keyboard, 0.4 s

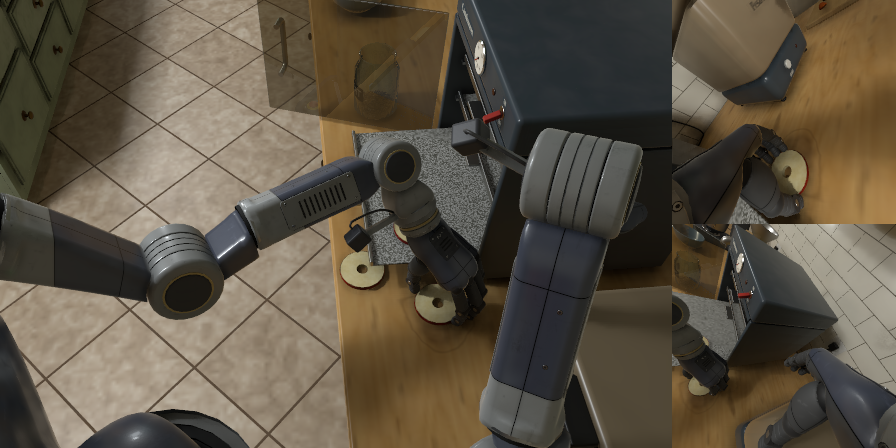R 228 526 387, 0 100 0, 65 0 76, 96, tips 15 -12 123, 21 106 124, 4 106 125, -13 107 122, -28 104 102. L 143 793 485, 1 100 0, -76 1 65, 64, tips 15 -7 124, 21 -85 125, 4 -86 125, -12 -80 122, -28 -82 109. Camera 807, -1 78 62, 100 1 0

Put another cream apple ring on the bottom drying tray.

L> d1 r15 x15 thumb 1 1 0
